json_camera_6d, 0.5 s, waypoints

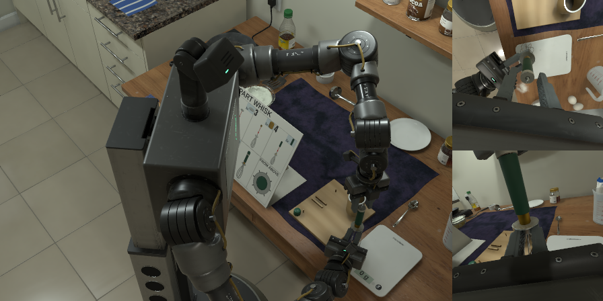R 388 231 1682, 47 -65 59, 88 33 -34, 13. L 384 157 1605, 3 69 72, 95 -23 19, 35. Base. Camera 1570, -4 -67 -74
{"right": {"position": [0.388, 0.231, 1.682], "rotation": [-0.023, -0.682, -0.731, 0.880, 0.333, -0.338], "gripper": 0.013}, "left": {"position": [0.384, 0.157, 1.605], "rotation": [-0.297, -0.681, 0.669, 0.954, -0.233, 0.187], "gripper": 0.035}, "base": [0.000, 0.000, 0.000]}

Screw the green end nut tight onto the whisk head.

{"right": {"position": [0.387, 0.230, 1.682], "rotation": [-0.023, -0.682, -0.731, 0.880, 0.332, -0.338], "gripper": 0.000}, "left": {"position": [0.375, 0.138, 1.605], "rotation": [-0.247, -0.693, 0.677, 0.969, -0.196, 0.153], "gripper": 0.035}, "base": [0.000, 0.000, 0.000]}
